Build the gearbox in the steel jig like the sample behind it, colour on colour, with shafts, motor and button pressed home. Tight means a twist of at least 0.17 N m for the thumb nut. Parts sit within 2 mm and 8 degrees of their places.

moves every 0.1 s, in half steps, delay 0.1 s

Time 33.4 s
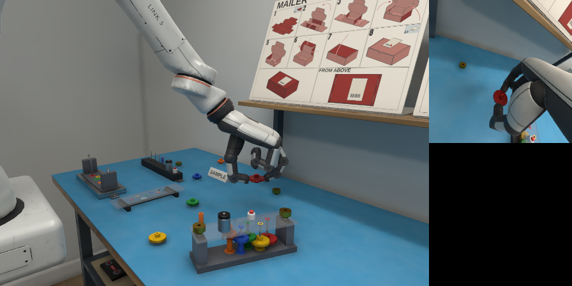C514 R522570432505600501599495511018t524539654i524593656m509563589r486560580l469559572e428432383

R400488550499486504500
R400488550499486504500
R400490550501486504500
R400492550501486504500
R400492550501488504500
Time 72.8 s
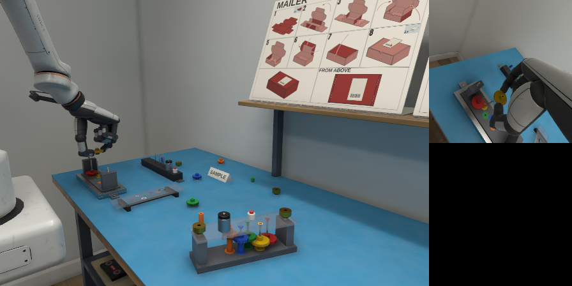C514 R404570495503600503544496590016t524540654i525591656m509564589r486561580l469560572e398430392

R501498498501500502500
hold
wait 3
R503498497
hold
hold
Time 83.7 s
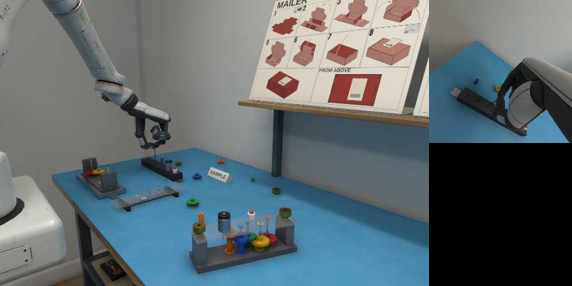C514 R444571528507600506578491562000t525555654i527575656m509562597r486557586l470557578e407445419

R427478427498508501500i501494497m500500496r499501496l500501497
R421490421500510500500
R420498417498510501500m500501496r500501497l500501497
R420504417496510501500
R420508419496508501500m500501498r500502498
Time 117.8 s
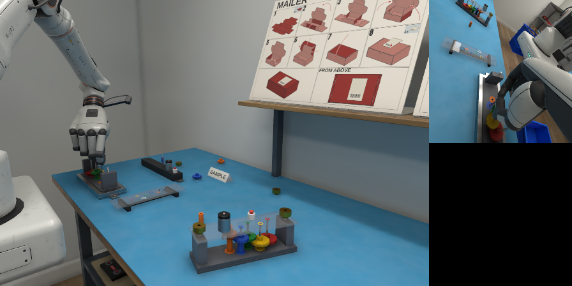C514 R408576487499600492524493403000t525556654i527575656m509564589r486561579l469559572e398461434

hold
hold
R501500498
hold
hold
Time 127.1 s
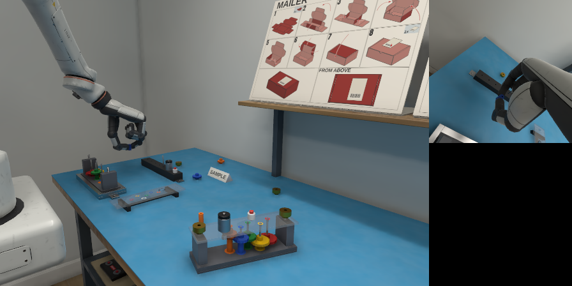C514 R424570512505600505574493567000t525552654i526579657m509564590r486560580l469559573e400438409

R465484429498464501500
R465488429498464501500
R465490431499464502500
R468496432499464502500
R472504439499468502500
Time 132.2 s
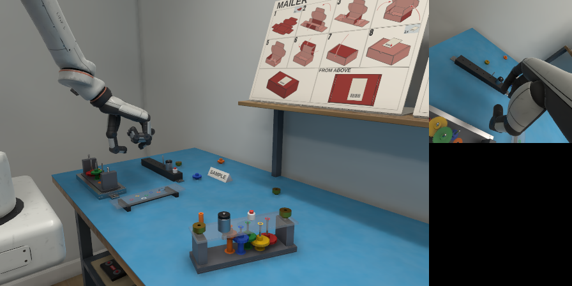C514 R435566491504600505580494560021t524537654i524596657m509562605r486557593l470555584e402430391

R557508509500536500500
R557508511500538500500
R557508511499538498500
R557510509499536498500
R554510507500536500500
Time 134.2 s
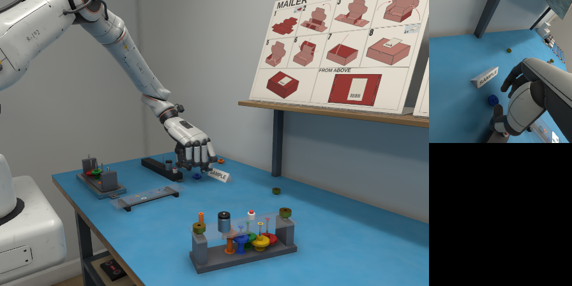C514 R482587500502600498586497448021t524537654i524596657m509562605r486557594l470555584e423464433

hold
hold
R502508501
R506524505
R505532503499500498500
R502528501
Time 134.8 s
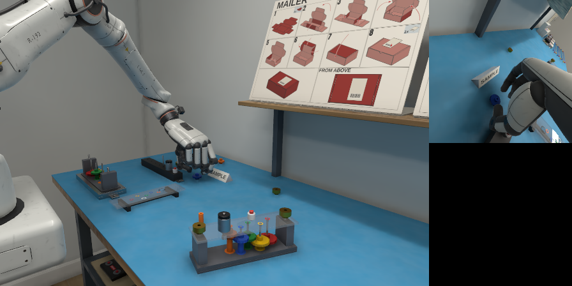C514 R483590501502600498585497448021t524537654i524596657m509562605r486557594l470555584e424466435

R498516501
R499504498
R499498498
hold
Rt500501501i500499500
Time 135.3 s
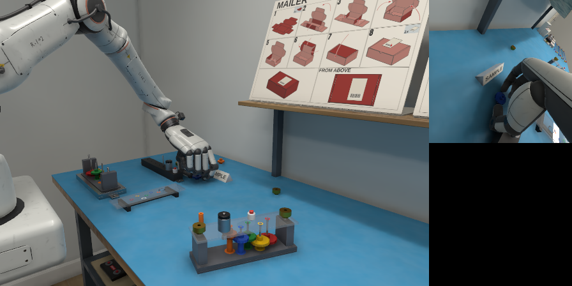C514 R483594501503600498585496448021t524537654i524596657m509562605r486557594l470555584e424469436

Rt501505500i501495500
hold
Ri501495500
Ri500495500
Rt500501500i500495500
Rt500498500i500499499
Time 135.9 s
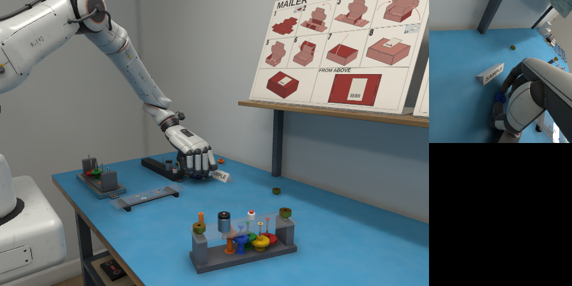C514 R483594501503600498585496448013t524542654i525590657m509562605r486557594l470555584e424469436

Rt500501499i500498498m500500499r500500499l500500499
Rt501505498i501495497m500500495r500500496l501500496
Rt501507498i501494498
Rm500500495r500500496l501501496
R499486498500498500500t501507498i501493498m500500496r500500496l501501496
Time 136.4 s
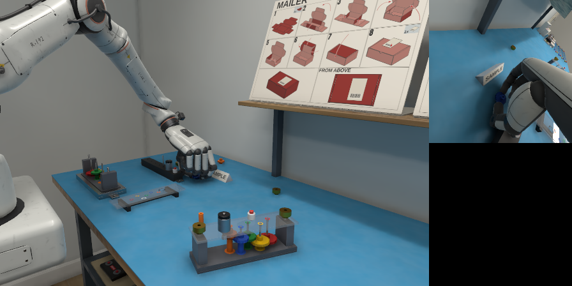C514 R483594501503600498585496448012t525542654i525588656m509562601r486557590l470555581e424469436

R499468496500496500500t500507498m500500496r500501496
R493450496500486500500m500500496r500501496l500501497
R486442494500472500500m500500496r500501496l500501497
R475440493500466500500t501507498m500500496r500501496l500501497
R466446489500464500500m500500496r500501497l500501497
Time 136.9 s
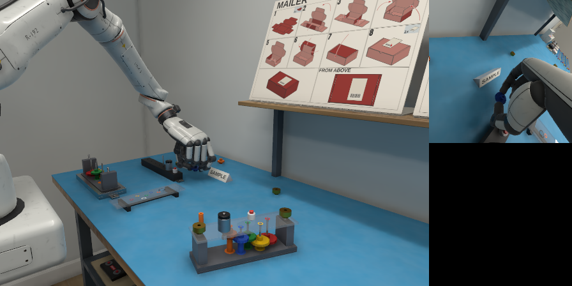C514 R481585501503600498591496458011t524542654i525587656m509562594r486558584l470557576e422461431

R455454490500466500500m500501497r499501497l500501498
R449458488500466500500
R446464486500464500500m500501498r499502499l500501499
R444470485500464500500
R444474485500466500500
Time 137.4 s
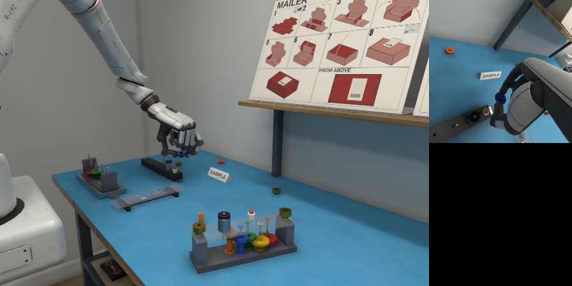C514 R469573499504600500599496491012t524542654i525587656m509563590r486559580l469559572e414445418

R442476486501466502500r500502499
R440478486501464502500
R440482486501464502500
R439484484498466501500
R439486484499466502500
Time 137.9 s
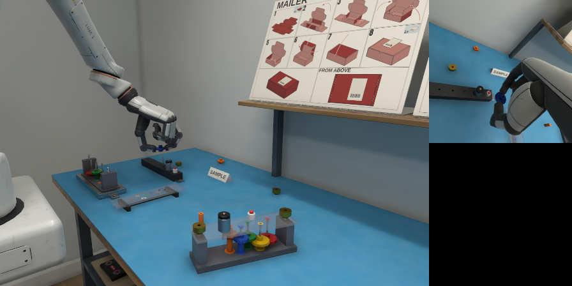C514 R453567495504600501597495524012t524542654i525587656m509564589r486561579l469559572e407436405

R439488484501464502500
R439490484501464502500
R437492485501464502500
R440494486501466502500
R439494484501464502500
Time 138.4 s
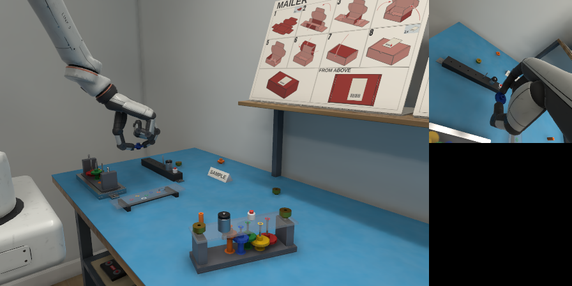C514 R437565492504600502584495555012t524542654i525587656m509564589r486561579l469559572e403430393

R440496486501464502500
R438498487499464502500
R438502487499466502500
R439506484501466502500
R442510486501464502500
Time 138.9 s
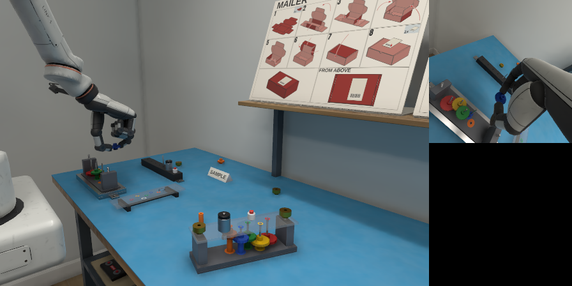C514 R419564488503600503561496579012t524542654i525587656m509564589r486561579l469559572e401428384

R457520489501474502500
R482532495501488504500
R498528499
R502512499501498502500
hold
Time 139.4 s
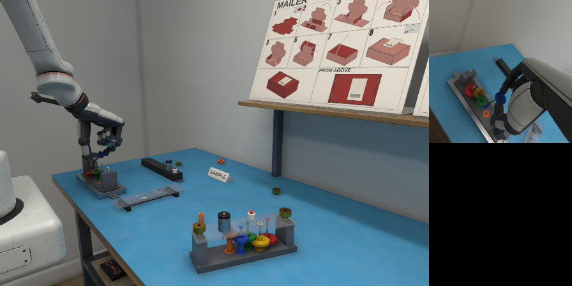C514 R410570486501600504545496589012t524542654i525587656m509564589r486561579l469559572e400428385

hold
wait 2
R502498499
R504498501
hold
hold
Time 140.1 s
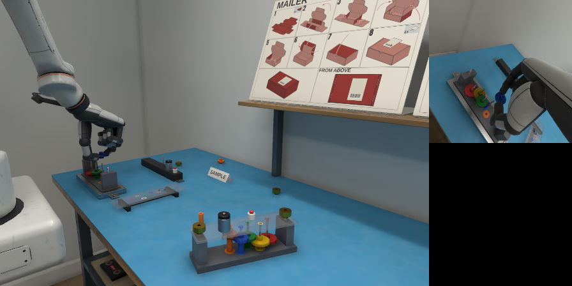C514 R411570486501600504544496590012t524542654i525587656m509564589r486561579l469559572e400428386

hold
R498512501498500501500
R497524503497500503500
R498522501
R499510498
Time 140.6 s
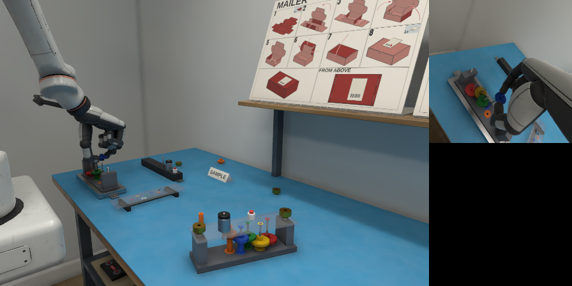C514 R410573487500600503544498590012t524542654i525587656m509564589r486561579l469559572e400429389

R499504498
R499506498
hold
hold
hold
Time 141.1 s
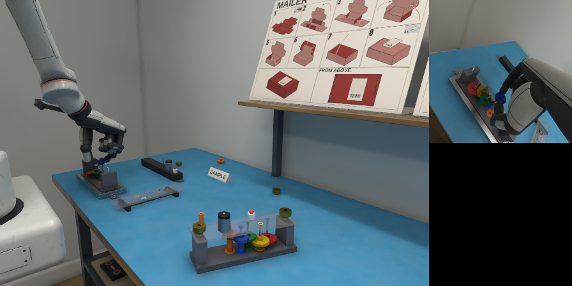C514 R410576487500600502544498590012t524542654i525587656m509564589r486561579l469559572e400430391

hold
R501508498
R499518498
R499528498
R499530498
R499526496t502508497i501494498
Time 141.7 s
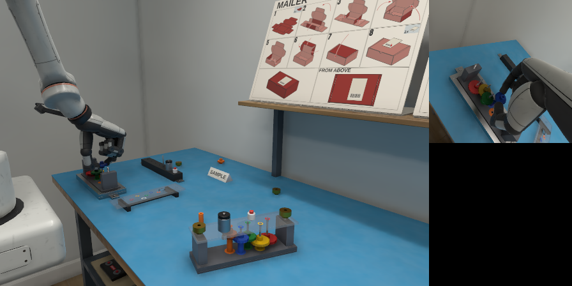C514 R410579487500600502544498590012t524542654i525587656m509564588r486561579l469559572e400431394

R499516496
R499508498
hold
hold
hold
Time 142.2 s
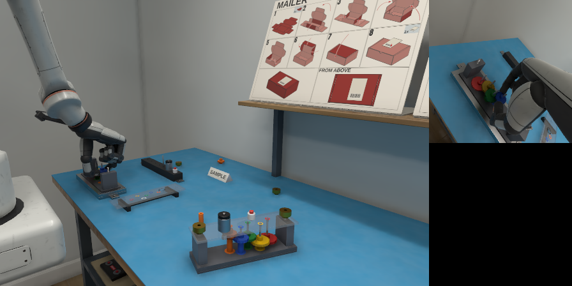C514 R410584487500600502544498590011t525543654i525588657m509564589r486561579l469559572e400432398

hold
hold
R501500498
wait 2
R499500498
R499500496502500499500
R501500496504500499500
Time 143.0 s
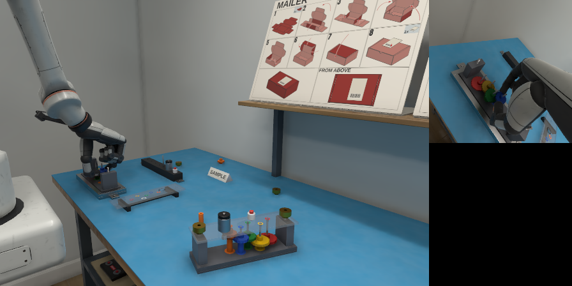C514 R410584486500600502544498590011t525543654i525588657m509564589r486561579l469559572e400432398

R501500496504500499500
Rt500507498
R499500498502500499500
hold
hold
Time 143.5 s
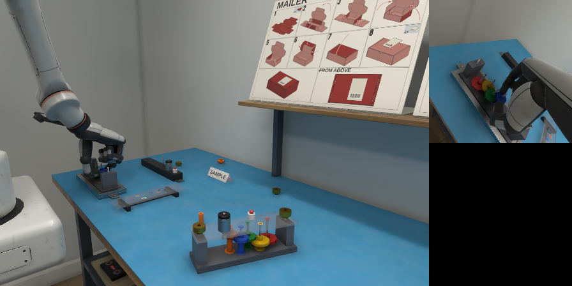C514 R410584486501600505544495589011t525543654i525588657m509564589r486561579l469559572e400432398

hold
Rt500503499i500496499
Rt501500500i500499500
R499498498t500499500i500501500
Rt500499500i500502500
Rt500498500i500502500
Rt500497500i500502500
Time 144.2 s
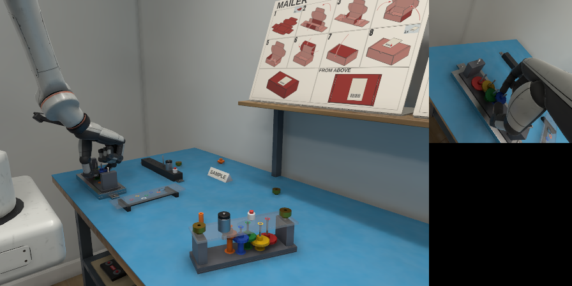C514 R410584486501600505544495589014t525542654i525590657m509564588r486561579l469559572e400432398

R502498499t499495500i499506499m500499506r500497504l501498505
Rt499497500i499505499m500499508r500498504l500498505
Rt499499501m500501510r500497509l501498508
Rm500500509r500499506l501499506
Rm500499507l500500504
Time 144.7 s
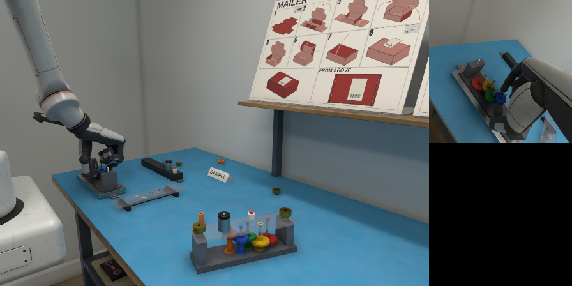C514 R410584486501600505544495590021t524537654i524596656m509563597r486559585l469557578e400432398

Ri500499500m500499505r500500503l500500502
Rr500500503l501500502
R499496498r500500503l501500502
R499490498r500500503l501499502
R501482498r500499502
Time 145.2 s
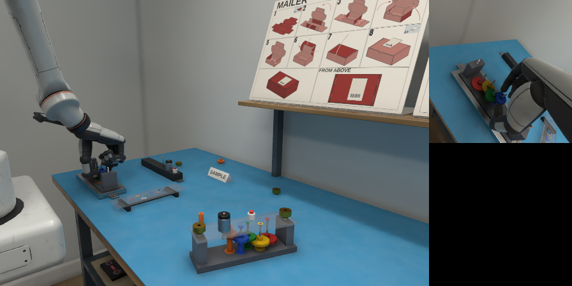C514 R410584486501600505544495589020t524537655i524595656m509562605r486558592l470556583e400432398

R501474498
R501470498
R501476498
hold
hold
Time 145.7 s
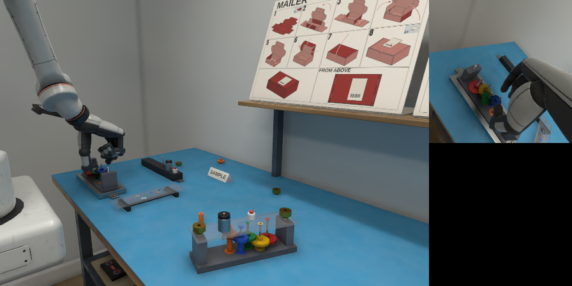C514 R410578486501600505544495590020t524538655i524595656m509562605r486557594l470555585e400430392

hold
R499480498t501506500i501495500
R502458499500502500500t500511500i501489501
R517446508500506500500t500502499i500499499
R535446521500510500500t500498500i500499500
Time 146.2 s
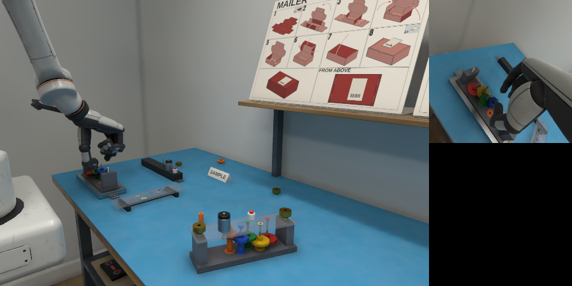C514 R410573486501600505545495589012t524543655i525590657m509562605r486557594l470555585e400429388

R562462540500516500500t500499500i500496500
R580482554499522498500t500502500i500496500
R590496559501526498500t500505500i500496500
R593498563503526497500t500505500i500498500
R592502559503526497500
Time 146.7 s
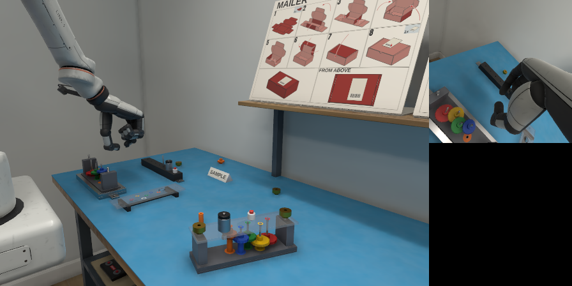C514 R426565498502600505559495581008t524545655i525586657m509562605r486557594l470555585e403430392

R593506561503526495500t500500499i500498499
R590516559503526495500t501503498i501495498m500500497r500501497l500501497
R583526555503524495500t500499500i500499500m500500501r499500500l501500500
R554546534503516497500t500502499i500498499m499500500r500500499l500500499
R520562513503508497500t500500501i500502501m499500502r500500502l500500502
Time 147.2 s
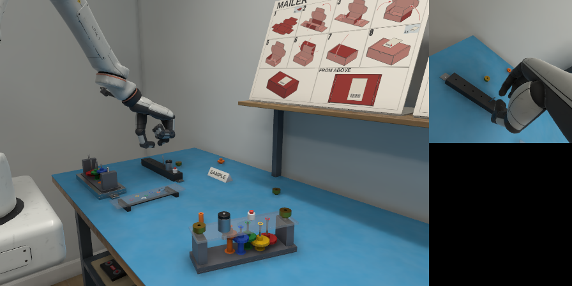C514 R450569515505600505576493565002t525549653i526582656m509562603r486557592l470556583e410439410

R502556499l500500501
R498538499m500500501
R498518499
hold
hold
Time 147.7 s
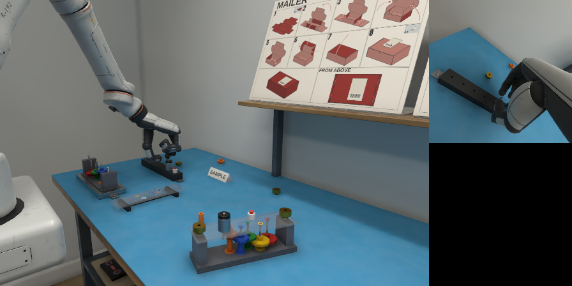C514 R453582516506600506578492562003t524549654i526584657m509562605r486557594l470556585e412445418

hold
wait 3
R499496496
hold
hold
hold
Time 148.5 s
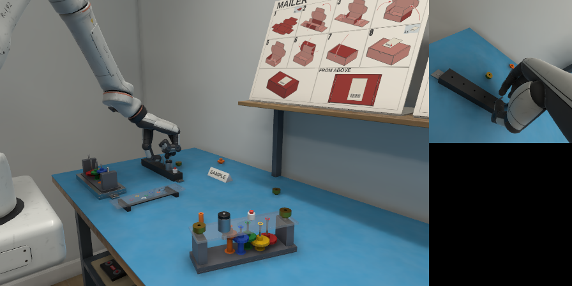C514 R453581516506600506578492562003t524549654i526584657m509562605r486557594l470556585e412445418

hold
R501498498
R501498498499500498500
hold
R499498496500500500500
hold
Rt500503500i500497500
Rt500505500i500495500
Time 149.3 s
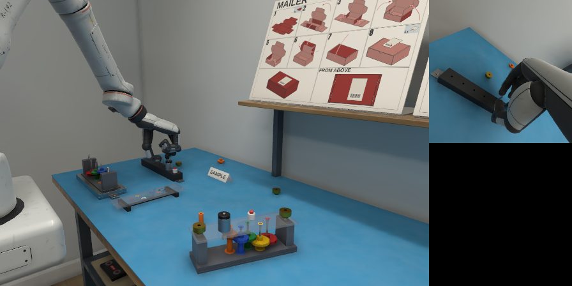C514 R453581516507600506578491562003t524549654i526584657m509562605r486557594l470556585e412445418

Rt500505500i500495500
Rt500504500i500495500
Rt500503500i501495500
Rt500503500i501494500
Rt500499500i500498499
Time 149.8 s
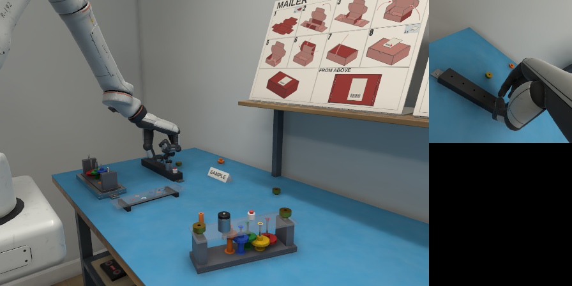C514 R453581516507600506578491562000t525555655i526578657m509562605r486557594l470556585e412445418

Rt500502498i500497497m500500498r500500498l501500498
Rt501506497i501495496m500500495r500500496l501500496
Rt501507496i501494496r500500496
R499496498t501507497i501494497m500500495r500500496l501501496
R499482498m500500496r500500496l501501496
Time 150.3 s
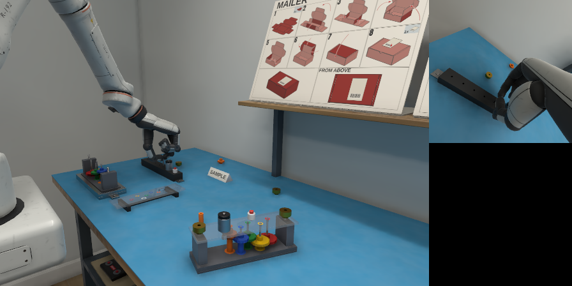C514 R453581516507600506578491562000t525556654i527576656m509562601r486557590l470556581e412445418

R499464498m500500496r500501496
R501438498m500500496r500501496l500501497
R496422493m500500496r500501496l500501497
R472424475500504500500m500500496r500501496l500501497
R444444452500508500500m500500496r499501496l500501497
